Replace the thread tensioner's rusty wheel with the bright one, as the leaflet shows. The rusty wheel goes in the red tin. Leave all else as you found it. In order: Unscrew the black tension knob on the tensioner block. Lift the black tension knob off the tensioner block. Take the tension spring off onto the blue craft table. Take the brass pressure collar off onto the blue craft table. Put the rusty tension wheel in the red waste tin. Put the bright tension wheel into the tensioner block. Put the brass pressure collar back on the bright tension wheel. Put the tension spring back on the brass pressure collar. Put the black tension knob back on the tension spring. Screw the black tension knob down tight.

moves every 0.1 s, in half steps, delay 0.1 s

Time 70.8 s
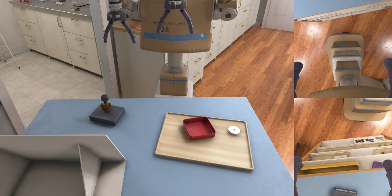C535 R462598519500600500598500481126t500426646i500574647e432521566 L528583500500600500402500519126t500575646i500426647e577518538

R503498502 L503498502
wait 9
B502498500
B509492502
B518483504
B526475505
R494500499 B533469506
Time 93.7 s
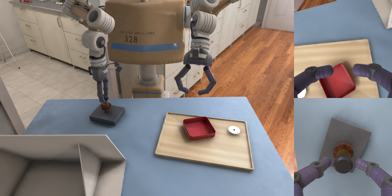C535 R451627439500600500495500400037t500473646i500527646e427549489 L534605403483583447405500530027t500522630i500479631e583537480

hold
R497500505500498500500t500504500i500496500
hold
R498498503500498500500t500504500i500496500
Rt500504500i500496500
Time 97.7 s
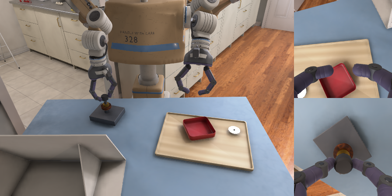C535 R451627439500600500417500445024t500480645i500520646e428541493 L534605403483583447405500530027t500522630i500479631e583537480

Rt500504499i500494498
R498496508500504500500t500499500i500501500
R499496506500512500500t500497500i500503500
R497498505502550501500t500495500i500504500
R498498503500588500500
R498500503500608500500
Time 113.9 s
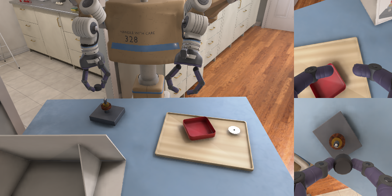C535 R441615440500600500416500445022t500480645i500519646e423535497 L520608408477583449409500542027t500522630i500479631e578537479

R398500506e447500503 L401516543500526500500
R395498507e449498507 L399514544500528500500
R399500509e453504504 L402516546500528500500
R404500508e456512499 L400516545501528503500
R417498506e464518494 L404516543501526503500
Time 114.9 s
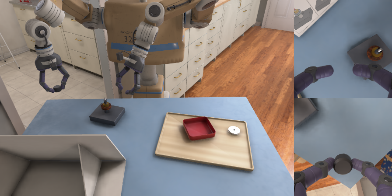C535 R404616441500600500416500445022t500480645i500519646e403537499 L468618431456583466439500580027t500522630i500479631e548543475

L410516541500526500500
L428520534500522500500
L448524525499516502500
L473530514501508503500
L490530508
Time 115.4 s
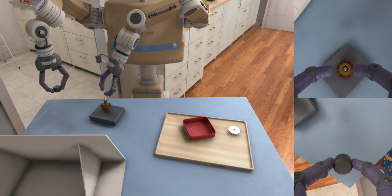C535 R404616441500600500416500445022t500480645i500519646e404537499 L450624438451583474454500589027t500522630i500479631e535549476

L497520505
hold
L503498502
hold
hold
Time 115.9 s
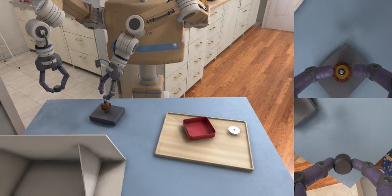C535 R404616441500600500416500445022t500480645i500519646e404537499 L449627439450583475454500589027t500522630i500479631e534551476

hold
R503496502 L506498501
R506496501 L509498501
hold
R505498503
hold
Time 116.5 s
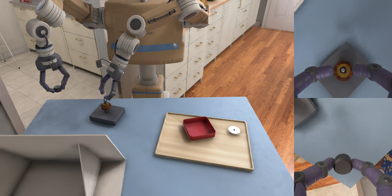C535 R405616441500600500416500445022t500480645i500519646e404537499 L450627438450583475454500589027t500522630i500479631e535551475

hold
L502512504
L502526504
L502530504
L503524502
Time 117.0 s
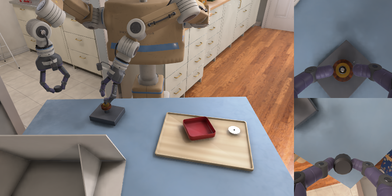C535 R405616441500600500416500445022t500480645i500519646e404537499 L450632438451583475454500589027t500522630i500479631e534553474

L502520504
L503512502
L503506502
hold
hold
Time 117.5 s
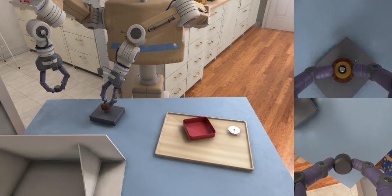C535 R405616441500600500416500445022t500480645i500519646e404537499 L450635439450583475454500589027t500522630i500479631e534556474

hold
Lt500494500i500505500
hold
Li500505500
Lt500497500i500505500
Li500505500
Lt500498500i500505500
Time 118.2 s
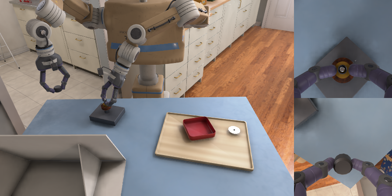C535 R405616441500600500416500445022t500480645i500519646e404537499 L450635439450583475454500589014t500516630i500485631e534555474

Lt500497500i500505500
Lt500499500i500503500
Lt500499498i500504497
Lt500496497i500508495
Lt500494496i500511493
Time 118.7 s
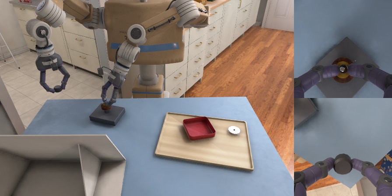C535 R405616441500600500416500445022t500480645i500519646e404537499 L450635439450583475454500589009t500514630i500488631e534555474

hold
L502490504t500493497i500511495
L502476504i500511494
L502464504
L501458503i500512493
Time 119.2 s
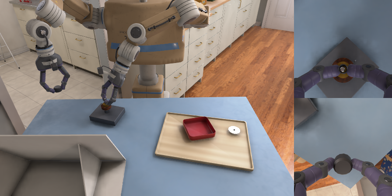C535 R405616441500600500416500445022t500480645i500519646e404537499 L450633439450583475454500589007t500513630i500489631e535553474

L501458503
L501458503
L510458499
L521454492
L543464479
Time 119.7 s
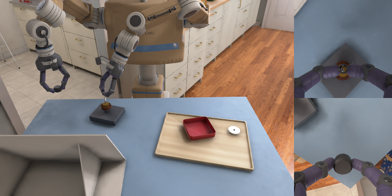C535 R405616441500600500416500445022t500480645i500519646e404537499 L451622438450583474454500589007t500513630i500489631e537547476

L571484464
L592504453
L597514448
L585526456
L567544466
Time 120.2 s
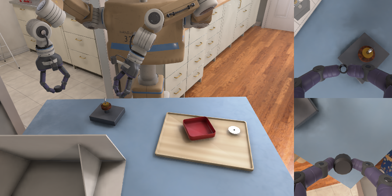C535 R405616441500600500416500445022t500480645i500519646e404537499 L471621427450583474454500589007t500513630i500489631e554547471

L548560478
L529570487
L514572497
L507576500
L502566501
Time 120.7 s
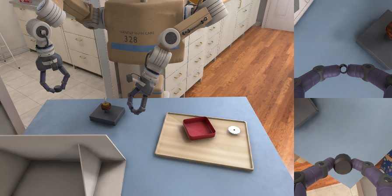C535 R405616441500600500416500445022t500480645i500519646e404537499 L479639422450583475454499589007t500513630i500489631e558558467

L501556503
L501534503
hold
hold
hold
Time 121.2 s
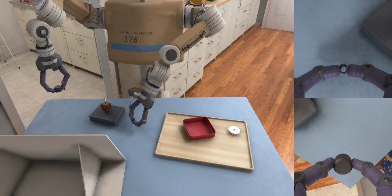C535 R405616441500600500416500445022t500480645i500519646e404537499 L479650422451583475454500589007t500513630i500489631e557564465

hold
hold
L501498503
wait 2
L501496503
hold
L501498503
L502504501
L502510501
L502514504
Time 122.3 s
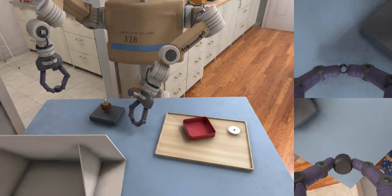C535 R405616441500600500416500445022t500480645i500519646e404537499 L479650422450583475454500589007t500513630i500489631e556565465

L502512504
L503506502
hold
hold
L501498503
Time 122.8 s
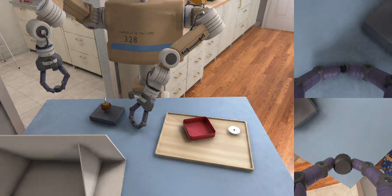C535 R405616441500600500416500445022t500480645i500519646e404537499 L479653422450583475454500589007t500513630i500489631e556566465

Lt500495498i500510495
Lt500498499i500503498
Lt500501500i500499500
L501496503t500503500i500497500
Lt500505500i500495500
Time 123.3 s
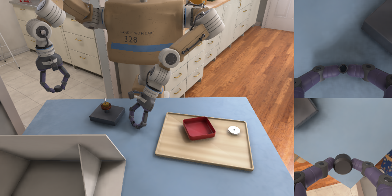C535 R405616441500600500416500445022t500480645i500519646e404537499 L479653422450583475454500589010t500514630i500488631e556566465

Lt500510500i500489499
L503492502t500507500i500491500
L503472502t500503500i500495500
L502446504
L498416503
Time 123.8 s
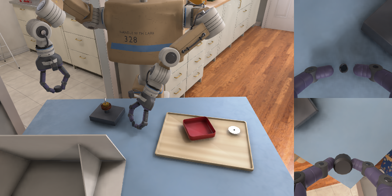C535 R405616441500600500416500445022t500480645i500519646e404537499 L479649422451583474454500589027t500522630i500478630e557563466

L491398506
L473400518e480440521
L450412533500500500500e460448523
L426440544
L413470551
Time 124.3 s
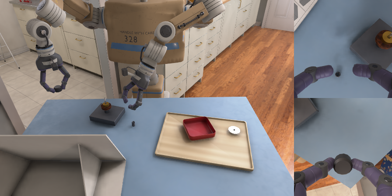C535 R405616441500600500416500445022t500480645i500519646e404537499 L471626427450583474454500589027t500522630i500479630e551548471

L410488553
L412496552
L437508539
L465518523
L489514510
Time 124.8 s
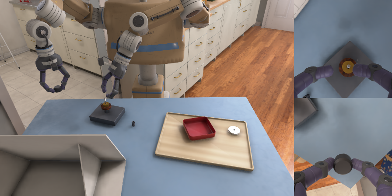C535 R405616441500600500416500445022t500480645i500519646e404537499 L451626438451583475454500589027t500522630i500479630e535550475

L500502504
L502498504
hold
hold
hold
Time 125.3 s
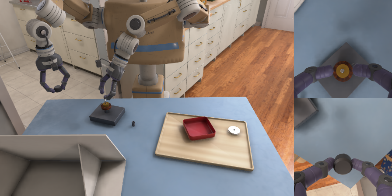C535 R405616441500600500416500445022t500480645i500519646e404537499 L449627439450583474454500589027t500522630i500479630e535551475

hold
L505498503
hold
hold
hold
L504516500
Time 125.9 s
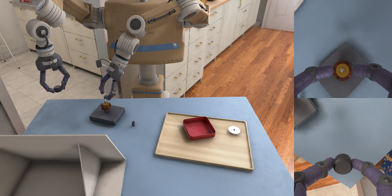C535 R405616441500600500416500445022t500480645i500519646e404537499 L450627439450583474454500589027t500522630i500479630e535551475

L504536500
L504544500
L503540502
L503530502
L503520502
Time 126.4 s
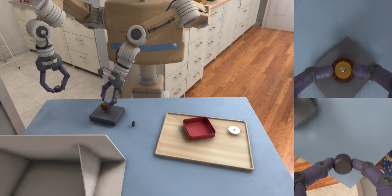C535 R405616441500600500416500445022t500480645i500519646e404537499 L450637438450583474454500589027t500522630i500479630e534557473

hold
L502500504
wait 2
Lt500495500i500504500
hold
Lt500499500i500504500
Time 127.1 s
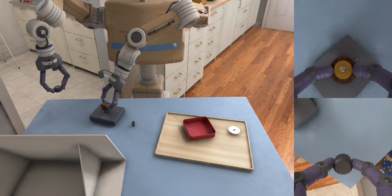C535 R405616441500600500416500445022t500480645i500519646e404537499 L450638438450583474454500589022t500519630i500480630e534557473

Lt500500499i500504499
Lt500495497i500511495
Lt500489495i500517491
L502492504t500488494i500518490
L503478502t500488494i500518490
L503466502t500489495i500517492
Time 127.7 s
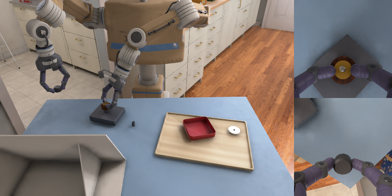C535 R405616441500600500416500445022t500480645i500519646e404537499 L450638439450583474454500589020t500519629i500482630e534556473

L503462502t500493497i500511495
L503460502t500495498i500509496
L501460503
L501460503
L503462502
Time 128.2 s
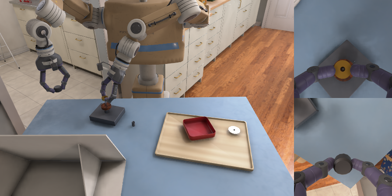C535 R405616441500600500416500445022t500480645i500519646e404537499 L450628439450583474454500589020t500518629i500482630e535551475

L510460503
L518456509
L542464516
L571484526
L587510534i500510495
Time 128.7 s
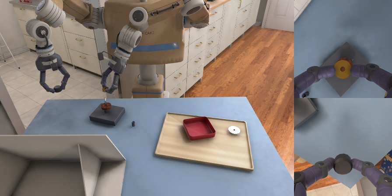C535 R405616441500600500416500445022t500480645i500519646e404537499 L456619441450583474454500589020t500518629i500482630e544544475

L589530535t500493497i500512494
L572546527t500492496i500514493
L547560519501502498500t500491495i500516491
L523566512t500492496i500515492
L510572506t500495498i500509496
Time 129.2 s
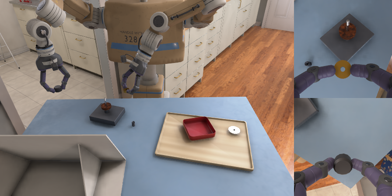C535 R405616441500600500416500445022t500480645i500519646e404537499 L473631447450583474454500589020t500518629i500482630e557548471

L505572503e487546483
L502572504
L502562504t500494497i500511494
L503546502t500492496i500513493
L502530501t500493497i500512494
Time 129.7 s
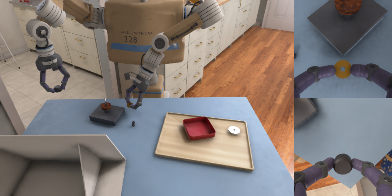C535 R405616441500600500416500445022t500480645i500519646e404537499 L474649447450583475454500589020t500518630i500482630e554559467

L501520503t500495498i500509496
L501510503
hold
hold
hold
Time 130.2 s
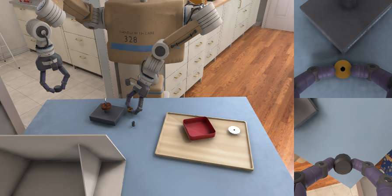C535 R405616441500600500416500445022t500480645i500519646e404537499 L474653447450583475454500589020t500519630i500482630e554562466

hold
Lt500496498i500507497
L503496502500498500500t500499499i500502499
Lt500501500i500499500
L501496503t500503500i500497500
Lt500505500i500495500
L501494503t500509501i500492500
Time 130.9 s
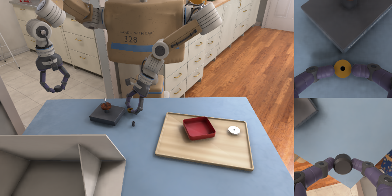C535 R405616441500600500416500445022t500480645i500519646e404537499 L474653447451583474454500589026t500522630i500479631e554562466

L502482501t500506500i500494500
L502466501
L502452504
L502446504
L502454501
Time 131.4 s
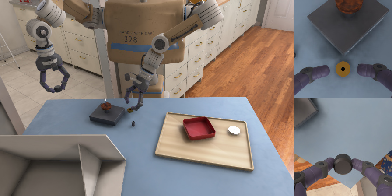C535 R405616441500600500416500445022t500480645i500519646e404537499 L474644447450583474454500589038t500528630i500473631e555555468

L502468501
L502482501
hold
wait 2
Lt500502502i500498502
Lt500511510i500488510
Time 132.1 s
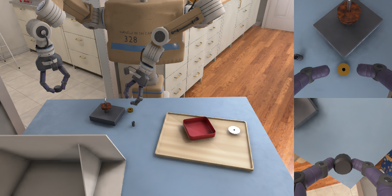C535 R405616441500600500416500445022t500480645i500519646e404537499 L474640447451583474454500589039t500528630i500473631e556553469

Lt500524516i500471516
Lt500539514i500464514
Li500469507
Lt500521500i500479500
Lt500509498
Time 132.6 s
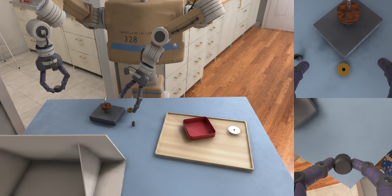C535 R405616441500600500416500445022t500480645i500519646e404537499 L474640447451583474454500589122t500569647i500431647e556553469

Lt500505499
hold
Li500499500
L502484504t500488500i500512500
L502464504
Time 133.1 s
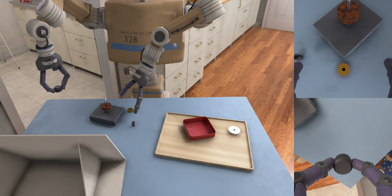C535 R405616441500600500416500445022t500480645i500519646e404537499 L474638447451583474454500589119t500568647i500433647e556552469

L497440501t500489500i500511500
L489420498t500493499i500511499
L468422490t500494500i500511500
L440438480502500497500t500495500i500512500
L421462473503500495500t500494500i500512500
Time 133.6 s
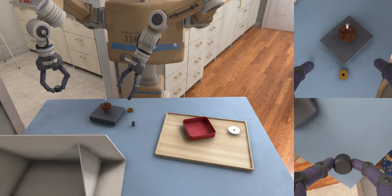C535 R405616441500600500416500445022t500480645i500519646e404537499 L467623445451584475454500589092t500557646i500448647e552544474

L414482472503500495500t500493500i500512500
L429500478500500496500t500492500i500512500
L456514488499500497500t500492500i500505500
R504496505 L483516494t500492500i500505500
L498508499t500492500i500503500
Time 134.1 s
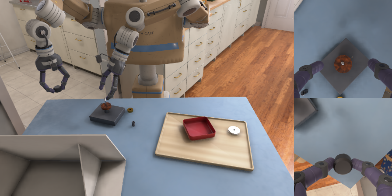C535 R405616441500600500416500445022t500480645i500519646e404537499 L452623439455586477454500589068t500546646i500461647e534548477

Lt500492500
Lt500500499i500505500
Lt500493499i500515498
L501506503t500496499i500506499
L501522503t500486498i500514497
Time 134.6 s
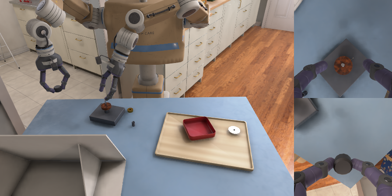C535 R405616441500600500416500445022t500480645i500519646e404537499 L452624440454586476454500589048t500537646i500472646e534549477

L502536501t500500501i500492501
L503540502
L502538504t500506501
L502534504
L503528502
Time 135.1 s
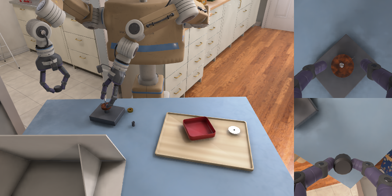C535 R405616441500600500416500445022t500480645i500519646e404537499 L451635440454586476454500589055t500536646i500465647e533555474

L502518501
L503510502
hold
L502498504
hold
